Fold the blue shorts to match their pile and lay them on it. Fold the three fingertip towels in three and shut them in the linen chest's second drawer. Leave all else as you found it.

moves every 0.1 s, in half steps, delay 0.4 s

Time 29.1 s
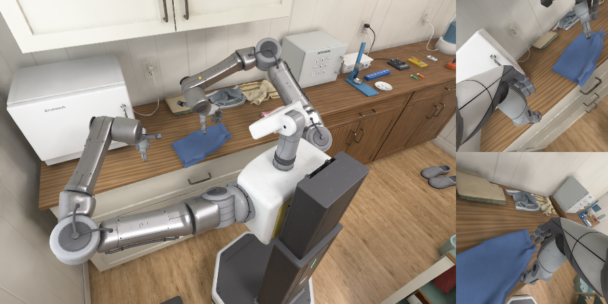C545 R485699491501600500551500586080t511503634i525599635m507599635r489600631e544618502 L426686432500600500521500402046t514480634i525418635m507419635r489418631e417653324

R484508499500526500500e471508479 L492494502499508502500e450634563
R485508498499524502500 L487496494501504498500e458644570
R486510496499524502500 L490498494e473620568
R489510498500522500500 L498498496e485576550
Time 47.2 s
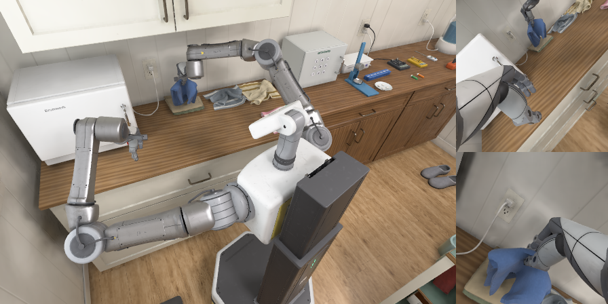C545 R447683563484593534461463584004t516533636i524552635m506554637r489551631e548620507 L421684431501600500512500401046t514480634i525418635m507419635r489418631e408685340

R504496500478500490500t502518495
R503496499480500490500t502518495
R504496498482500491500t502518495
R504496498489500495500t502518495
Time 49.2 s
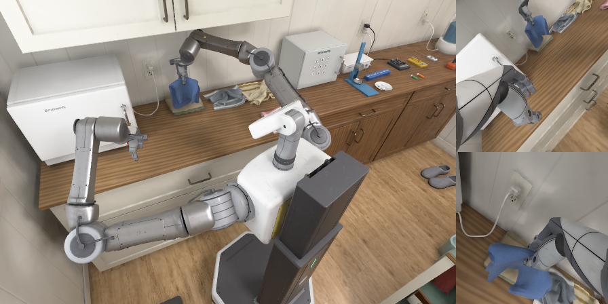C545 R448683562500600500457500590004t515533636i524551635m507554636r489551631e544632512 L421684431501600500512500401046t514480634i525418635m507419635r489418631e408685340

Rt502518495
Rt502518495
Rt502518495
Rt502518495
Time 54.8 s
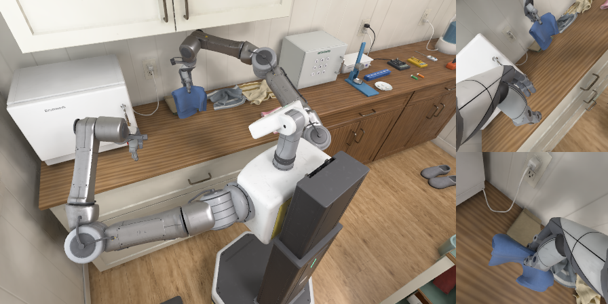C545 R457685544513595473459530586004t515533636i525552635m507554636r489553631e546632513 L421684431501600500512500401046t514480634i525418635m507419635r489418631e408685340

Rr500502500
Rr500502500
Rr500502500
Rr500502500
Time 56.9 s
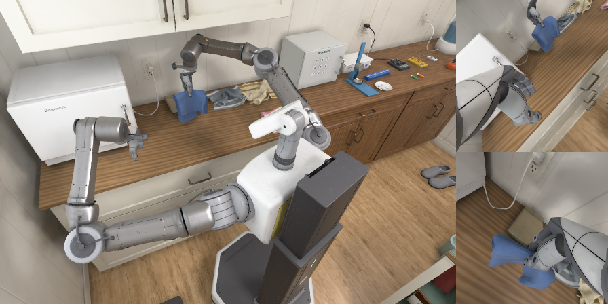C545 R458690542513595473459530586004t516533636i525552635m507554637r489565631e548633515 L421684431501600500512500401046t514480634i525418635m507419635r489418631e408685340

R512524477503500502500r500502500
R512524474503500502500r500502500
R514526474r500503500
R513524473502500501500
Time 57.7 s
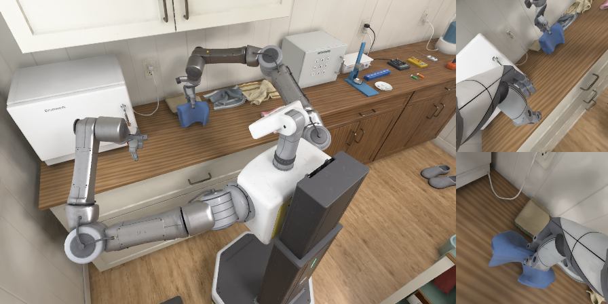C545 R462702534512596475459528587004t516533636i525552635m507554637r489570631e553631517 L421684431501600500512500401046t514480634i525418635m507419635r489418631e408685340

R509518468510500504500r500503500
R508518465510500504500
R508516462507500504500
R508514465508500503500
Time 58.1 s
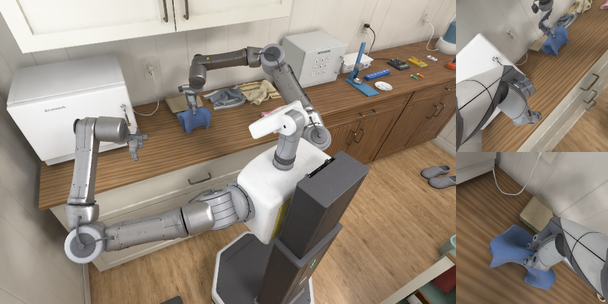C545 R464708527510597479459523588004t516533636i525552635m507554637r489574631e555629517 L421684431501600500512500401046t514480634i525418635m507419635r489418631e408685340

R509514468510500504500
R510514466511500505500
R510512466511500505500e483480478
R510512466513500506500
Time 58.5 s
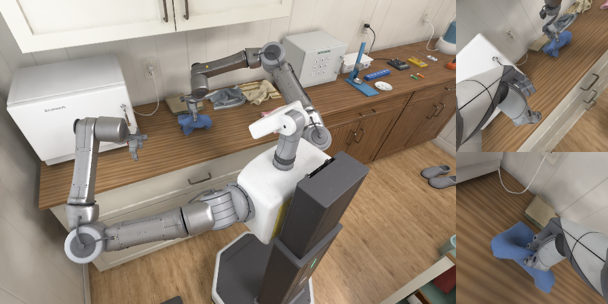C545 R465712520507599485458516589004t516533636i525552635m507554637r489576631e554626514 L421684431501600500512500401046t514480634i525418635m507419635r489418631e408685340

R512510467513500506500
R512510470513500506500
R512510470513500506500
R512510470513500506500
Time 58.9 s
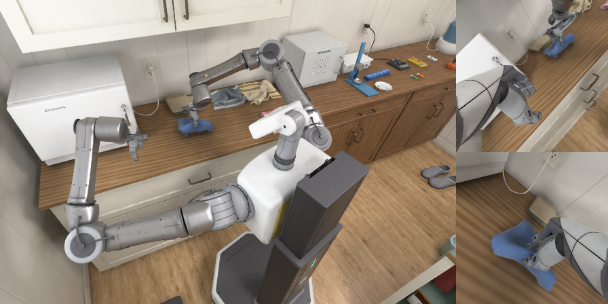C545 R466715513503600494458507590004t516533636i525552635m507554637r489577631e551622510 L421684431501600500512500401046t514480634i525418635m507419635r489418631e408685340

R509508470511500505500
R510506473510500504500
R510504478510500504500
R506502490505500503500
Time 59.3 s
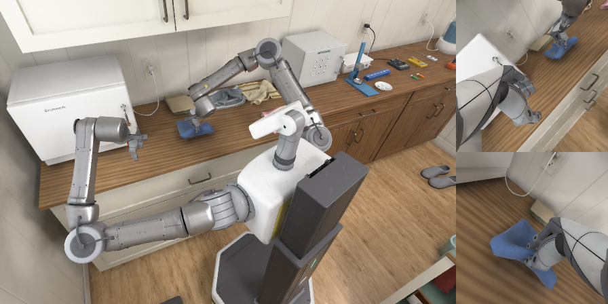C545 R468718506498600504458496590004t516533636i526552635m507554637r489577631e547618505 L421684431501600500512500401046t514480634i525418635m507419635r489418631e408685340

hold
hold
hold
hold
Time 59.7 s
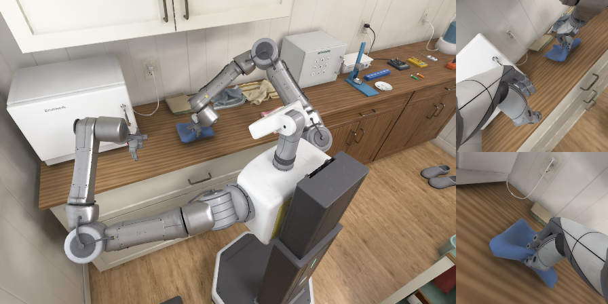C545 R470720501495599513458486590004t516533635i526552635m507554637r489577631e543616500 L421684431501600500512500401046t514480634i525418635m507419635r489418631e408685340

L510502514506500499500t500501500i500499500m500499500r500498500
L518508531510500495500
L520510539513500494500
L523512543513498494500m500499500
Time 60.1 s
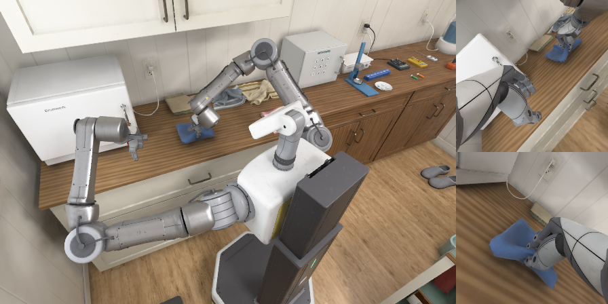C545 R470720501494599512458486590004t516533635i526552635m507554637r489577631e543616500 L421684431501600500512500401046t514480634i525418635m507419635r489418631e408685340

L524514544516498494500
L526514545517498492500
L528518546517498492500
L531520548519500493500
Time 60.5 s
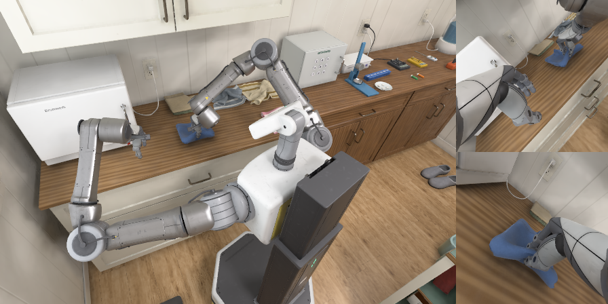C545 R470720501494599512458486590004t516533635i526552635m507554637r489577631e543616500 L424686438504600508512507401047t513481634i525417635m507418635r489416631e407690345

R503498499 L533520549520498491500
L533522549520498491500
L533524549520498491500e513556532
L534524548519498493500e516560531
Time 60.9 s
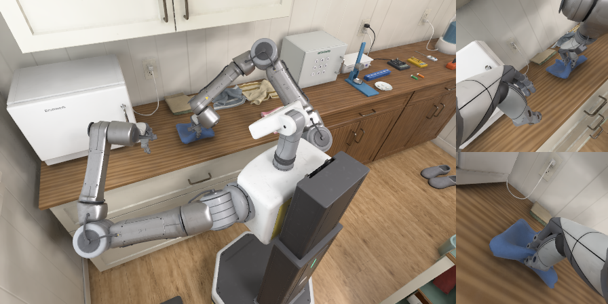C545 R470720501494599512458486590004t516533635i526552635m507554637r489577631e543616500 L430690449510597520514518403048t513481634i525417635m507417635r489416631e408698350

L535526546516498494500
L536526544516498494500
L536526544516498494500
L535526541513496494500
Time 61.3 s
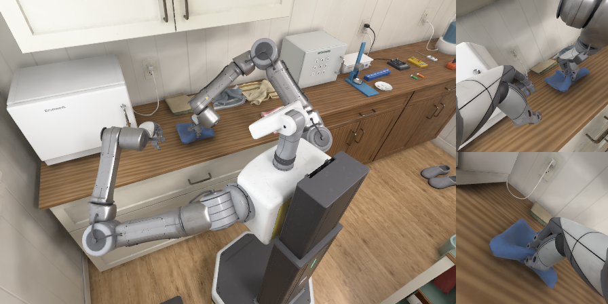C545 R470720501494599512458486590004t516533635i526552635m507554637r489577631e543616500 L437695461516593534517531407048t513481634i525417635m507417635r489416631e410710356

L536528540513496494500
L535528539512498496500e525552528
L532526535512498496500
L532524532512498496500
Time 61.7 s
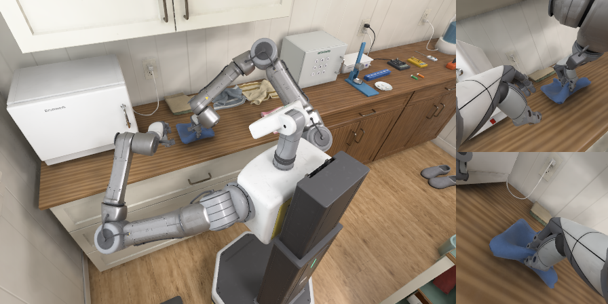C545 R470720501494599512458486590004t516533635i526552635m507554637r489577631e542616500 L444701471520587544521540411048t513481634i525417635m507417635r489416631e414719362

L529524528511498498500
L525522523509498496500
L516512515
L507502504
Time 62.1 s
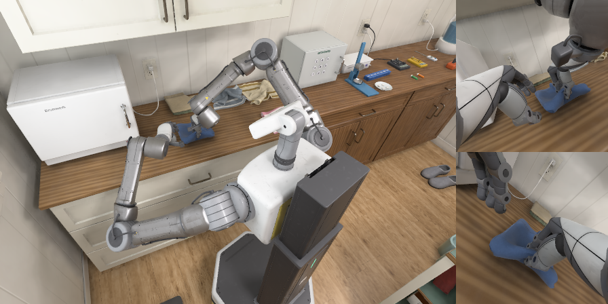C545 R470720501494599512458486590004t516533635i526552635m507554637r489577631e542616500 L450707479522583551524546415048t513481634i525417635m507417635r489416631e418727367

hold
hold
hold
Le473460483
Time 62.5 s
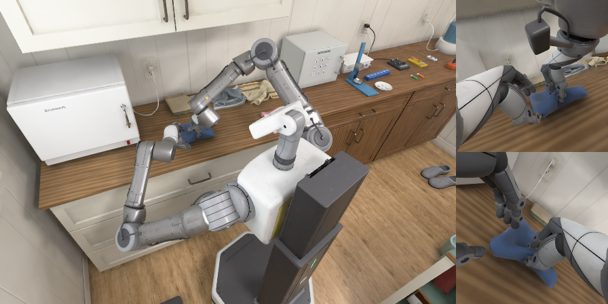C545 R470720501494599512458486590004t516533635i526552635m507554637r489577631e542616500 L455711485523579557526551418048t513481634i525417635m507417635r489416631e422734369

Le447414468
L503496499e442392468
Le451388473
Le459390479
Le468392487
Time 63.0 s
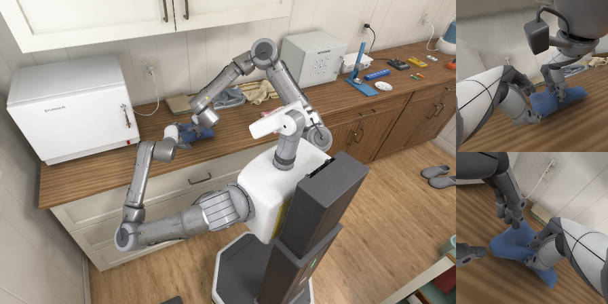C545 R470720501494599512458486590004t516533635i526552635m507554637r489577631e542616500 L455711485523579557526551418048t513481634i525417635m507417635r489416631e417725366

Le477396495
Le484402499
Le489408502
L503498499e495410508
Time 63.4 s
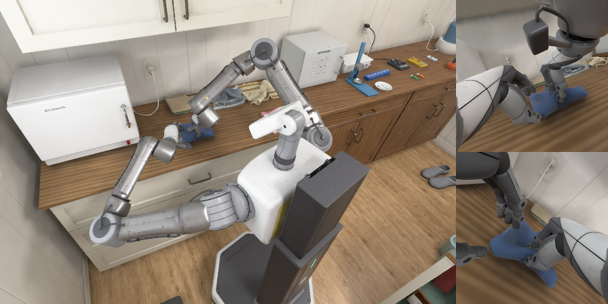C545 R470720501494599512458486590004t516533635i526552635m507554637r489577631e542616500 L455711485523579557526551418048t513481634i525417635m507417635r489416631e409707362

Re499502502 Le496416510
Le501424513
Re497502498 Le502452508
hold
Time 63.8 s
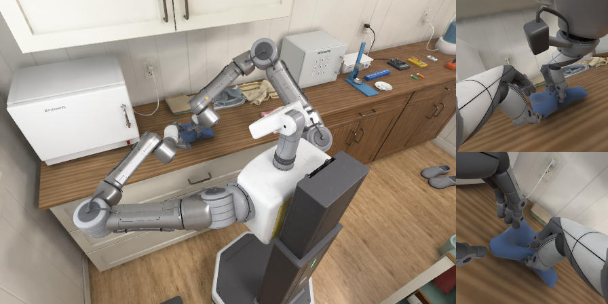C545 R470720501495599512458486590004t516533635i526552635m507554637r489577631e542616500 L455711485523579557526551418048t513481634i525417635m507417635r489416631e405681361

L501498498
hold
hold
L506508502
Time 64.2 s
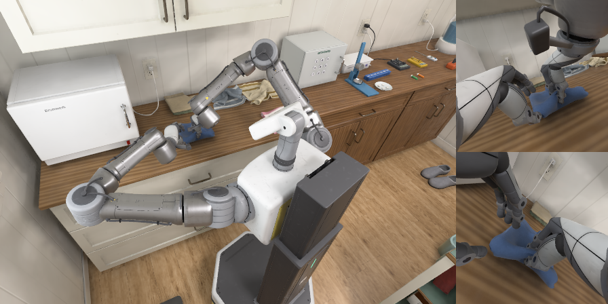C545 R470720501494599512458486590004t516533635i526552635m507554637r489577631e542616499 L455711485524579557526551418048t513481634i525417635m507417635r489416631e405670362

L511520502
L512526503
L513526506
L512524508
